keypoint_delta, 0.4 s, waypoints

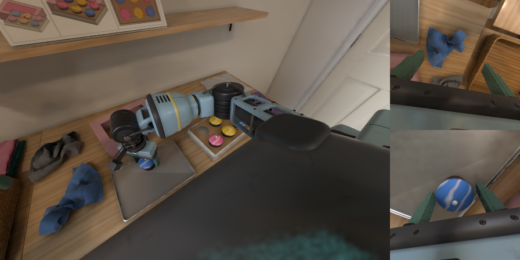R -189 472 234, 0 100 0, -98 0 18, 77. L -417 255 48, 0 100 0, -81 0 -58, 110. Base. Head -35 50. Camera 511, 0 77 64, 100 0 0

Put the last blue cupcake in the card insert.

R500500500494500501506500499 B500500500
